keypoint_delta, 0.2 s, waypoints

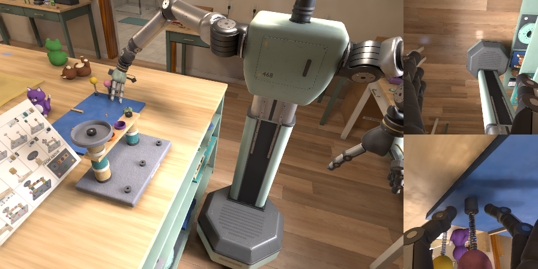R -454 725 1218, -43 87 -22, 45 -1 -89, 38, tips 0 -29 145, 23 101 130, 0 27 147, -23 103 129. L 453 461 440, 0 100 0, -94 0 33, 126, tips 0 76 145, 23 -74 147, 0 -74 147, -23 -74 147. Base. Camera 1611, 4 63 78, 100 -7 0

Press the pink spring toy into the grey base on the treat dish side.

R493508495497498504501499496t500500500i500502499m500500500r500500500 L501500500 B500500500
